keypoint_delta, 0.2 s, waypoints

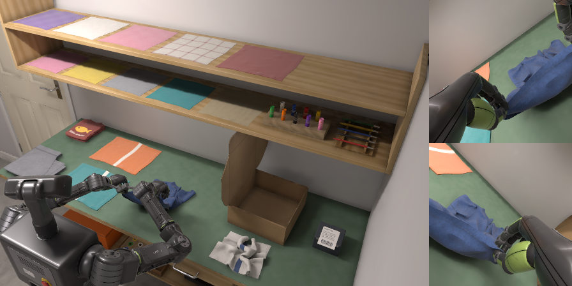R -266 1231 1280, 10 98 17, 30 -19 93, 0, tips 16 43 122, 21 58 125, 4 56 125, -13 53 122, -27 54 109. L -442 1243 1331, 12 98 18, -37 21 -90, 0, tips 15 -45 122, 21 -52 125, 4 -55 125, -12 -49 122, -28 -50 109. Base. Camera 1384, 0 58 82, 100 0 0

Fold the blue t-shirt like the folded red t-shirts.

R492523475497500494500499503t501509497i499493498m501497499r500501500l500501500 L489524477507496517509493515t501492496i499507497m500505498r500499500l500499500 B500500500
